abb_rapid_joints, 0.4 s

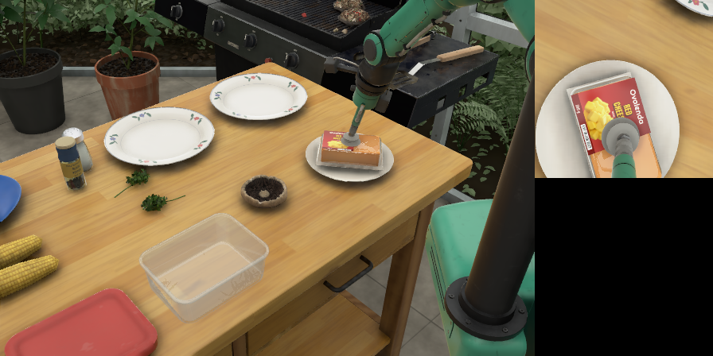R joints -29 48 0 90 1 24 134, 562 287 52, 27 16 -95, 93 -28 22, 0. Torso joints 766. Camera -497 395 733, 80 6 -60, 7 -100 0
MoveAbsJ [-29.5,48.2,-0.1,90.0,0.7,23.9,134.2], vmax, fine, tool0;
g_MoveTo 0.0;
Set_torso [766.0];

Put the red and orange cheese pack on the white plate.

MoveAbsJ [-29.5,47.7,0.1,90.6,0.6,23.1,134.3], vmax, fine, tool0;
g_MoveTo 40.0;
